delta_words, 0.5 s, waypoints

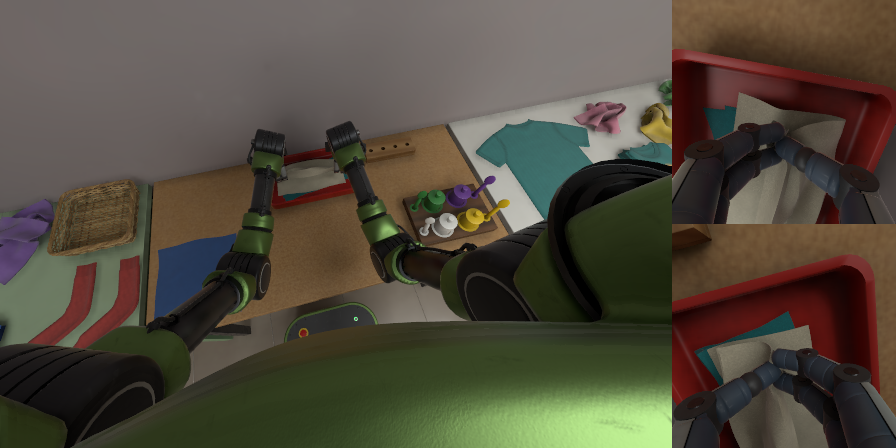R 11 738 559, 0 100 0, 9 0 -100, 0, tips 0 -11 142, 12 -1 141, -12 -4 144. L -198 740 534, 0 100 0, -32 0 95, 0, tips 0 2 140, 12 -8 143, -12 -7 144. Base. Camera 795, 0 91 42, 100 0 0

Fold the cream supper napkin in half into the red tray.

R right 2 down 3 near 9 tipaway 0t500520489i500492495m500481489 L right 3 down 3 near 10t500481488i500513493m500519490 B500500500
